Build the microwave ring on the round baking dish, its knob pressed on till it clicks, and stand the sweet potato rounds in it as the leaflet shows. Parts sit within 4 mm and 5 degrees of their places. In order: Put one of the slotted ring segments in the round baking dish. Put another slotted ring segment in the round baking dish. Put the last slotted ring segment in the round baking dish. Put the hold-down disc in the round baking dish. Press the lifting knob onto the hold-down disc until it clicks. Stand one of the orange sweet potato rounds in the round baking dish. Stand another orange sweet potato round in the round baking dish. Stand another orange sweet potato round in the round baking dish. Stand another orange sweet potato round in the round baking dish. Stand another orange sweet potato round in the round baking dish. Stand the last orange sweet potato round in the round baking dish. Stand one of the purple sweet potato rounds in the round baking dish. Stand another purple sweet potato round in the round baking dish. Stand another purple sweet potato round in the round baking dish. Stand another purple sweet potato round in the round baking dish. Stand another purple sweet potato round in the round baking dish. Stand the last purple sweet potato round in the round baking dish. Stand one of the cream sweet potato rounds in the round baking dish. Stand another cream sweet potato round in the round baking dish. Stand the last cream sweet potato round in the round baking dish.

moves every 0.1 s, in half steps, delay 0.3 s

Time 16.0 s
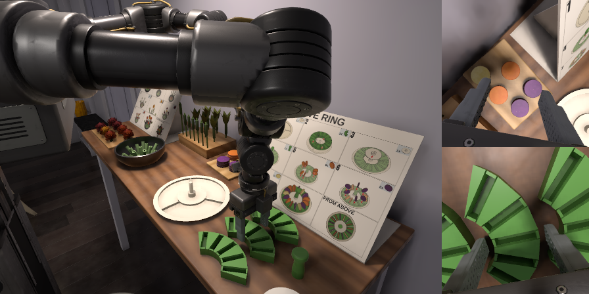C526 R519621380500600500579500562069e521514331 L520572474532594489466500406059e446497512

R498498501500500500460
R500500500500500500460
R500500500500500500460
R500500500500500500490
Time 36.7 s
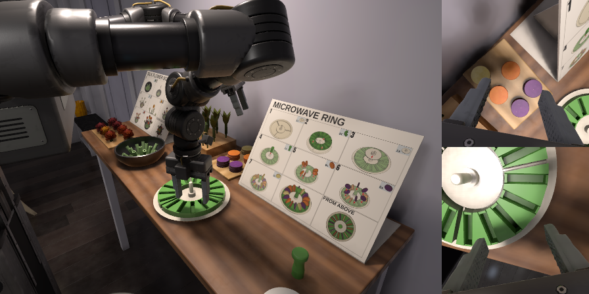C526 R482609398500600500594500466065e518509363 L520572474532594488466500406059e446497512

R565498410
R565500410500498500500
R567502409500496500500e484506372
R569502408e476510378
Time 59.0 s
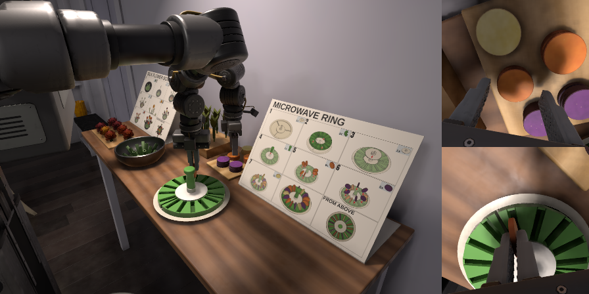C526 R478610441500600500600500493005e502510394 L511614482500600500509500400060e457520494

R500526500 L498524501
R500522500 L498518501
L500508500
hold
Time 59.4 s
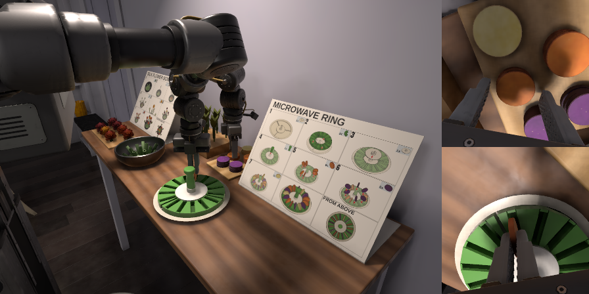C526 R477613441500600500600500493005e502512394 L511618482500600500509500400060e457521492

hold
R500500500500500500514 L500500500500500500484
R500500500 L500500500
hold
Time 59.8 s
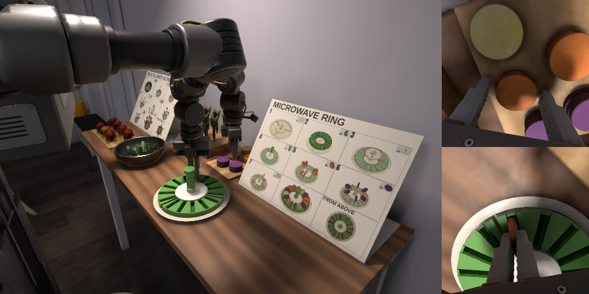C526 R477616441500600500600500493005e501515395 L511620483500600500509500400060e457523492

hold
R500488500 L499486498499502498500
R500468500501500502500 L499464498498504496500
R504448494504502507500 L496448487496506491500
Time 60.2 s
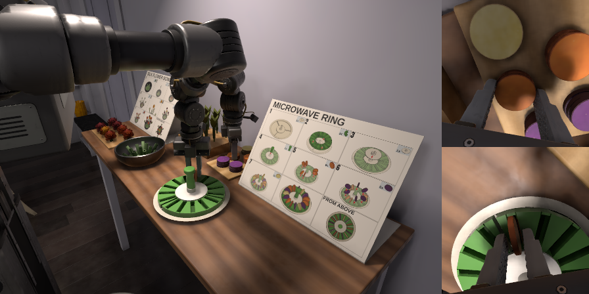C526 R477616441500600500600500493019e501515395 L511620483500600500509500400046e457523491

R514434482506506513500 L488442461494512483500
R529434468507510519500 L482442440490516476500
R542442455509512522500 L475446427489520472500
R552448448509514527500 L474450419489520470500e462482554
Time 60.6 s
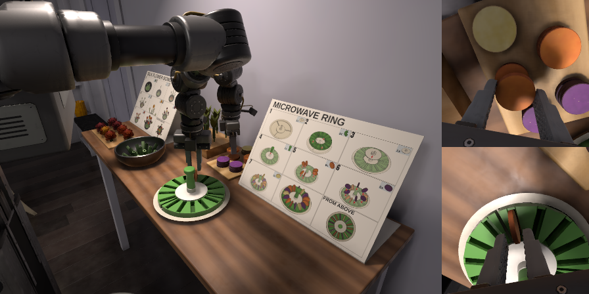C526 R478608440496600502600504492019e503511392 L510612481505600498505498400045e455519497

R554452447511514530500 L472454416491520469500e472484538
R552456452510514533500 L471458414491520469500
R548456461510514533500e525492405 L470460417493522468500
R543454474507514532500 L470460417495522467500
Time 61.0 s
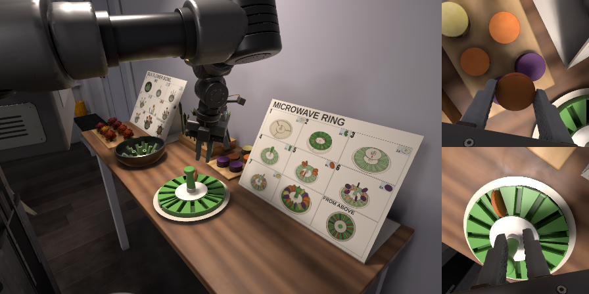C526 R487595431480598509596521483019e514504372 L505600465525596490490492401045e447513511

R537454484507512532500 L468462418495518467500
R531456496507512532500 L471462418495518467500
R527458505505512533500 L475464418497518466500
R509474513502512532500 L483472426498516470500
